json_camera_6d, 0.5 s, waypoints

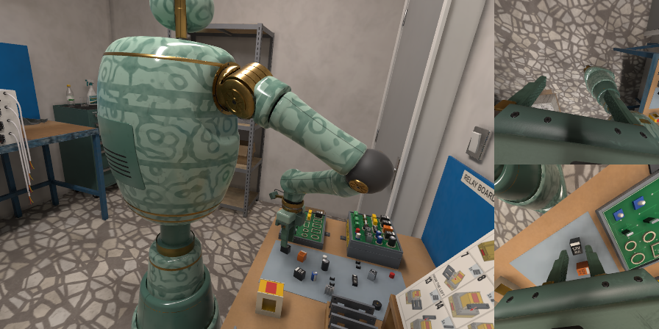R 135 254 871, -7 95 32, 62 -21 76, 33. L -314 -330 1269, -7 95 31, 77 25 -59, 110. Base. Camera 554, 7 -95 -32
{"right": {"position": [0.135, 0.254, 0.871], "rotation": [-0.785, -0.247, 0.568, 0.615, -0.209, 0.760], "gripper": 0.033}, "left": {"position": [-0.314, -0.330, 1.269], "rotation": [0.635, -0.199, 0.747, 0.770, 0.247, -0.589], "gripper": 0.110}, "base": [0.000, 0.000, 0.000]}

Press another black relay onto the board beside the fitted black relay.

{"right": {"position": [0.132, 0.275, 0.880], "rotation": [-0.796, -0.243, 0.555, 0.602, -0.213, 0.770], "gripper": 0.033}, "left": {"position": [-0.314, -0.330, 1.270], "rotation": [0.635, -0.198, 0.747, 0.770, 0.247, -0.589], "gripper": 0.110}, "base": [0.000, 0.000, 0.000]}
